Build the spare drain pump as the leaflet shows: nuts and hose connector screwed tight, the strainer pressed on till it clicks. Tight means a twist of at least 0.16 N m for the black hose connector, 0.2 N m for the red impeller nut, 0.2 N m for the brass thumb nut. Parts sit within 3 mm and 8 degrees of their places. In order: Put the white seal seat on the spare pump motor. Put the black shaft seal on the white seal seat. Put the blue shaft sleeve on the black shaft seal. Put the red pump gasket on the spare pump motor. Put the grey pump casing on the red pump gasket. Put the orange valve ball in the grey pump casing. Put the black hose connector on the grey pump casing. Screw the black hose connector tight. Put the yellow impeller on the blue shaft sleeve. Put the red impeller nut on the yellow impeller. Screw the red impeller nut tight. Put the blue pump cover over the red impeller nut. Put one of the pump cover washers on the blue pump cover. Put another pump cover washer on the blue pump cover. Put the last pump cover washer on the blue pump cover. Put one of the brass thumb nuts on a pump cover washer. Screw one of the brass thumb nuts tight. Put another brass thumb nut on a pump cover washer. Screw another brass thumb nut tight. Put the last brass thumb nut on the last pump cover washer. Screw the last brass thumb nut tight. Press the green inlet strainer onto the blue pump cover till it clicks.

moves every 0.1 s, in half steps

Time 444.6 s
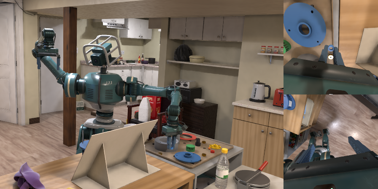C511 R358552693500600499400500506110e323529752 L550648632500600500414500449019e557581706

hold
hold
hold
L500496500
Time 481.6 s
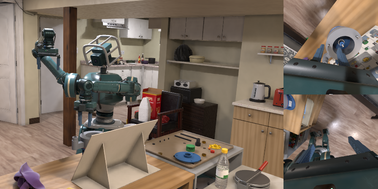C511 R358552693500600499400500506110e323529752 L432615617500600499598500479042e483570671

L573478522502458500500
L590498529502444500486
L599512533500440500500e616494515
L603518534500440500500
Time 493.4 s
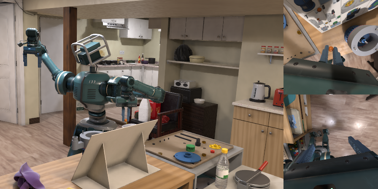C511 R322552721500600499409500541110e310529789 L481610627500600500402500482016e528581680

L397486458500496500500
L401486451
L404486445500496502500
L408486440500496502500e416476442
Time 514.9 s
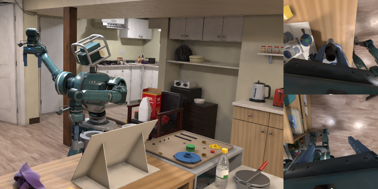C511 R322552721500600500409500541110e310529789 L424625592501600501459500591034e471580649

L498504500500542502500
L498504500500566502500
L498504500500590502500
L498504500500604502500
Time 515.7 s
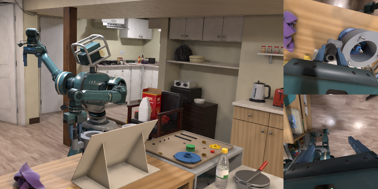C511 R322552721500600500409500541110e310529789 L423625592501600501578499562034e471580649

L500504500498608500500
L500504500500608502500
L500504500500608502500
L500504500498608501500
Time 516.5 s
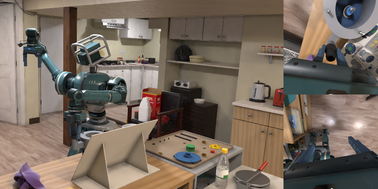C511 R322552721500600500409500541110e310529789 L423625592501600500588500452034e471580649

hold
hold
L500502500500456502515e506494501
L500502500500410502511
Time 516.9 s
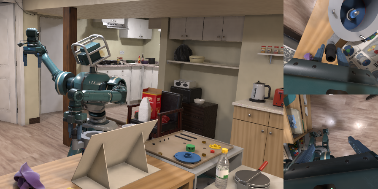C511 R322552721500600500409500541110e310529789 L423626592500600500596500472044e472580649

L500500500500392500500
L500498500502392500500
L498498500501392502500
L500500500500392502500
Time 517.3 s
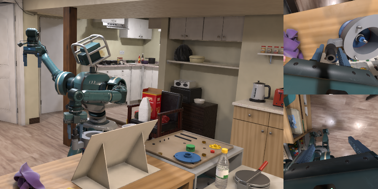C511 R322552721500600500409500541110e310529789 L423626592500600500586500550045e471579649

L500500500500390500500
L500500500502390500500
L498500500502390500500
L500500500500392500500
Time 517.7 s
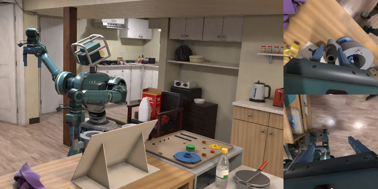C511 R322552721500600500409500541110e310529789 L423626592500600501523499597045e471579649

L500500500500392500500
L500498500500396500500
L500500500500420500500
L500500500500448500500
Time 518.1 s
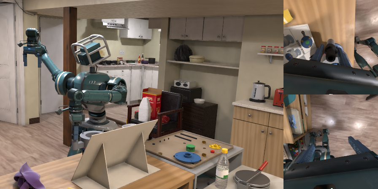C511 R322552721500600500409500541110e310529789 L423626592500600500458500591045e471579649

L500500500500462500500
L500500500500466500500
L500500500500466500500
L500500500500464500500
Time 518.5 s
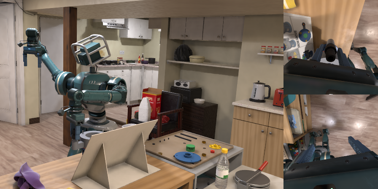C511 R322552721500600500409500541110e310529789 L423625592500600500436500577045e472580649

L500500500500464500500
L500500500500464500500
L500500500500464500500
L500500500500464500500
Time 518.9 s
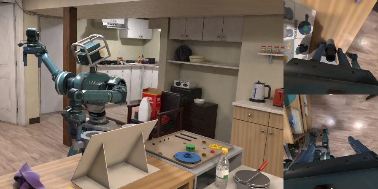C511 R322552721500600500409500541110e310529789 L423625592500600500417500556045e472580649

L500500500500466500500
L500500500501460502500
L500500500501434502500
L502500499500408500500
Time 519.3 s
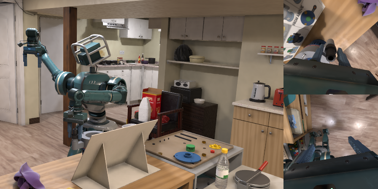C511 R322552721500600500409500541110e310529789 L423625592499600500402499519045e472580649

L500500500500394500500
L500500500500390500500
L500500500502392500500
L500500500502392500500e496492499
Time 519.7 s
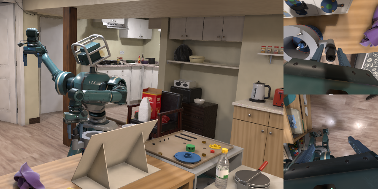C511 R322552721500600500409500541110e310529789 L423625592500600500418500442045e472580649

L500498500502392500500
L500498500500392500500
L500500500500390500500
L500500500500390500500
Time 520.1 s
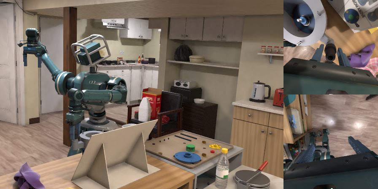C511 R322552721500600500409500541110e310529789 L423625592500600500486500401045e472579649

L500500500502392500500
L500500500502400500500
L500500500500436500500
L500500500500476500500
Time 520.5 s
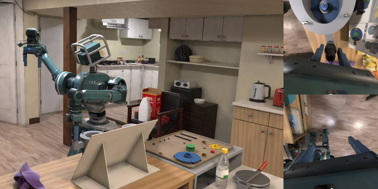C511 R322552721500600500409500541110e310529789 L423625592501600500543500410045e471579649

hold
L500500500500500500484
hold
hold
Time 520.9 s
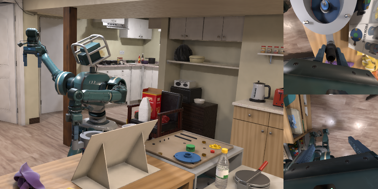C511 R322552721500600500409500541110e310529789 L423625592501600500543500410034e471579649

hold
L500500500500508500500
L500500500500544500493
L500500500500586500500
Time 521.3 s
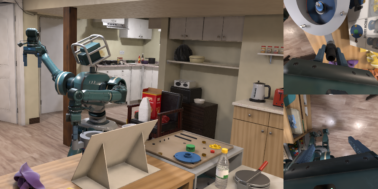C511 R322552721500600500409500541110e310529789 L423625592500600500522500403034e471579649

L500500500500606500504
L500500500498608500500
L500500500498608500500
L500500500498604500500
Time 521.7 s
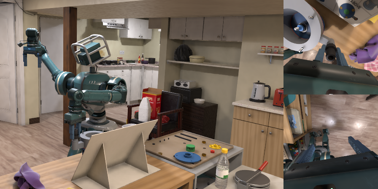C511 R322552721500600500409500541110e310529789 L423625592500600500446500416034e472579649

L500500500498580500500
L500500498498554500500
L500498498498538500500
L500498500498536501500
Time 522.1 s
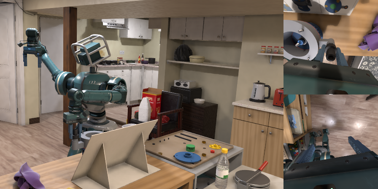C511 R322552721500600500409500541110e310529789 L423625592500600500417500444034e471579649

L498498500498536501500
L500500500500536500500
L500500498500536500500
L500500500498536500500
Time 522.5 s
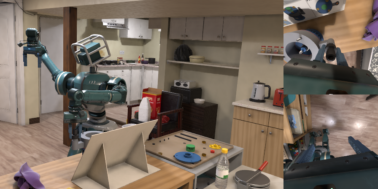C511 R322552721500600500409500541110e310529789 L423625592500600500405500468034e471579649

L500498500498536501500
L500500500500536502500
L500500500500536500500
L498500500498536500500
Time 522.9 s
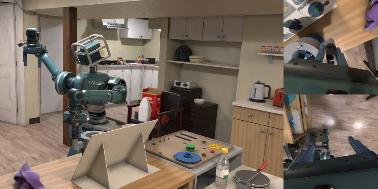C511 R322552721500600500409500541110e310529789 L423625592500600500400500495034e471579649

L500498500498534501500
L500498498500534502500
L500500498500536500500
L498500500498536500500
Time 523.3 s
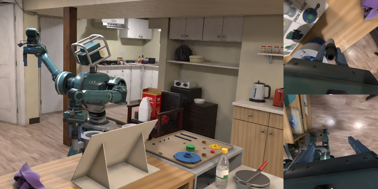C511 R322552721500600500409500541110e310529789 L423625592500600500402500521034e471579649

L500500502498536500500
L500498500500536502500
L500500498500536502500
L500500500498536500500
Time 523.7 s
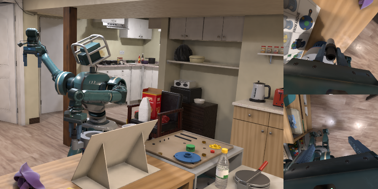C511 R322552721500600500409500541110e310529789 L423625592500600500412500547034e471580649

L500500500498536500500
L500498500500536502500
L500498500500536500500
L500500500498540500500
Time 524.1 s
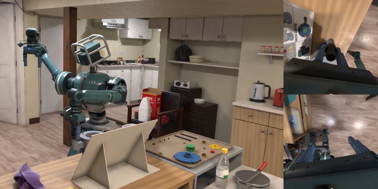C511 R322552721500600500409500541110e310529789 L423625592500600501428500569034e471580649

L500500500498564500500
L500500500500592500500
L500500500500606500500
L500498500498608500500
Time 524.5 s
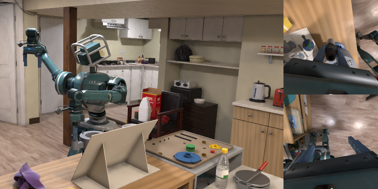C511 R322552721500600500409500541110e310529789 L423625592500600501487499599034e471580649

L500498500498608501500
L500500500498608501500
L500500500498610500500
L500500498498610500500
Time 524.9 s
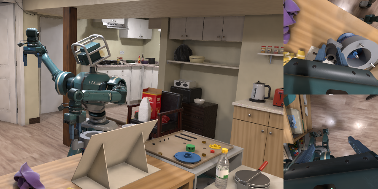C511 R322552721500600500409500541110e310529789 L423625592501600501562499578034e471580649

L500500498498608500500
L500500500498608500500
L500500500498610501500
L500500500500610502500
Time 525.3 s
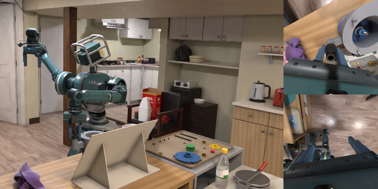C511 R322552721500600500409500541110e310529789 L423625592500600500600499509034e471580649

L500500500500610500500
L500500500498602500500
L500498500500564502500
L500498500500524502500
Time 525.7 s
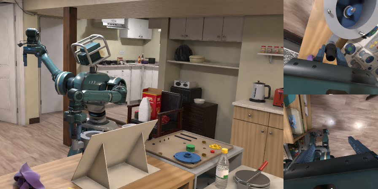C511 R322552721500600500409500541110e310529789 L423626592500600500588500453034e471580649

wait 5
L500498500
hold
hold
L500498500500456500515
L500498500500410500511
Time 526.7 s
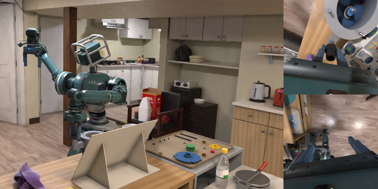C511 R322552721500600500409500541110e310529789 L423625592501600500593500464039e471580649

L500498502500392500500
L500500500501392502500e502494500
L500502500501392502500
L500500500500390500500
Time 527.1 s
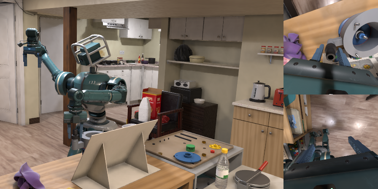C511 R322552721500600500409500541110e310529789 L423625592500600500591500541045e472579649

L498500500500390500500
L500500500500392500500
L500500500502392500500
L500500500501396502500
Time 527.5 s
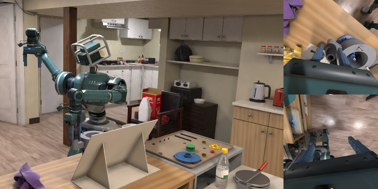C511 R322552721500600500409500541110e310529789 L423625592500600500533499594045e471579649

L500500500500422502500
L500500500500448500500
L500500500500462500500
L500500500500464500500
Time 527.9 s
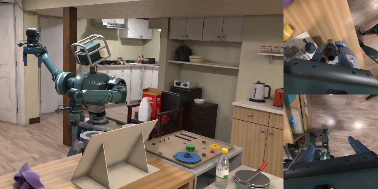C511 R322552721500600500409500541110e310529789 L423625592500600500487500599045e472579649

L500500500500464500500
L500500500500464500500
L500500500500466500500
L500500500500466500500
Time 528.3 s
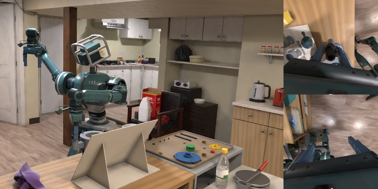C511 R322552721500600500409500541110e310529789 L423625592500600500461500592045e472579649

L500500500500464500500
L500500500500464500500
L500500500502464500500
L500500500502460500500
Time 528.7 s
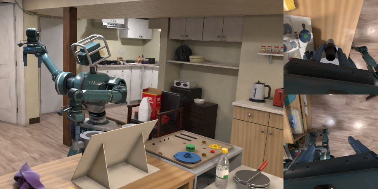C511 R322552721500600500409500541110e310529789 L423625592500600500438500579045e472579649

L500500500500434500500
L500500500500408500500
L500500500500394500500
L500500500500396500500
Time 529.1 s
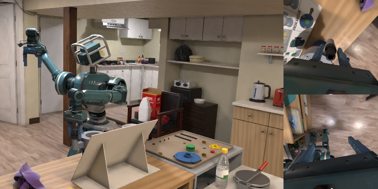C511 R322552721500600500409500541110e310529789 L423625592500600500404500529045e472579649

L500500500500420500500
L500500500500448500500
L500500500500462500500
L500500500502464500500
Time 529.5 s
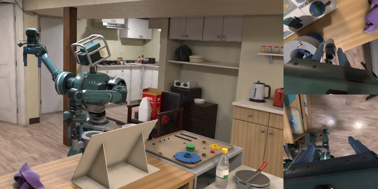C511 R322552721500600500409500541110e310529789 L423625592500600500401500483045e472580649

L500500500502464500500
L500500500500460500500
L500500500500436500500
L500500500500408500500
